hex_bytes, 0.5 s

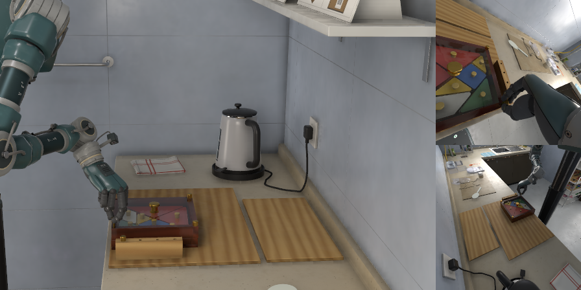R -248 646 1619, 0 100 -3, 80 -2 -60, 4, tips 15 37 124, 24 54 126, 5 57 125, -10 42 56, -22 41 51. Base. Camera 744, 0 27 96, 100 -2 0

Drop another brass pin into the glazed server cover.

8047FC895800800800FFF7F3803803800800800800800800800800800800800800800800800
